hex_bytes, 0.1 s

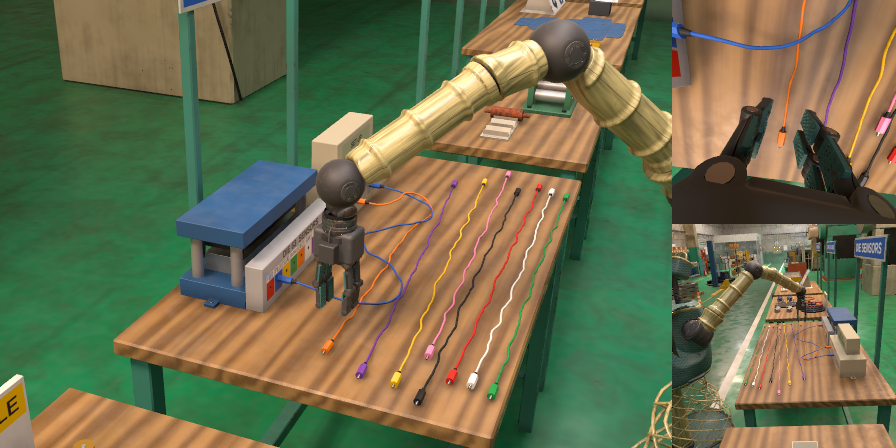R 19 785 1359, 0 100 0, 88 0 -48, 40. Base. Camera 1715, 1 42 91, 100 -2 0

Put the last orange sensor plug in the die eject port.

76581D8077FB7FD791A53800800800
